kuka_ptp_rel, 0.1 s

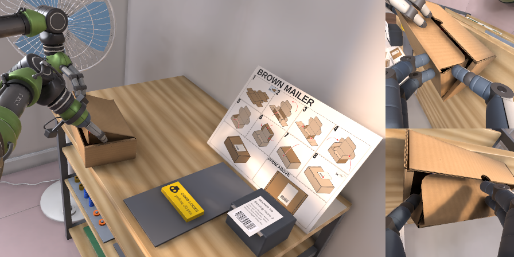R joints -40 -15 104 -44 -88 -34, 430 -77 873, 58 14 -80, -2 99 16, 90, tips 0 -52 146, 12 51 147, -12 60 146. L joints -5 10 81 8 -94 -90, 502 65 886, -10 -74 -67, 3 67 -74, 27, tips 0 11 140, 12 -37 146, -12 -28 146. Torso joints 738. Base. Camera -99 -666 1433, 74 38 -56, 54 -83 15

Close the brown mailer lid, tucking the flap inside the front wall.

R: GRIP(89.3)
L: PTP_REL {A1 -0.01, A2 -0.03, A3 0.14, A4 0.00, A5 -0.10, A6 0.03}
L: GRIP(11.8)
L: SET_thumb({thumb_x 0.0, thumb_y 5.3, thumb_z 1.5})
L: SET_index({index_x 0.0, index_y -3.3, index_z 1.1})
L: SET_middle({middle_x 0.0, middle_y -3.3, middle_z 1.1})
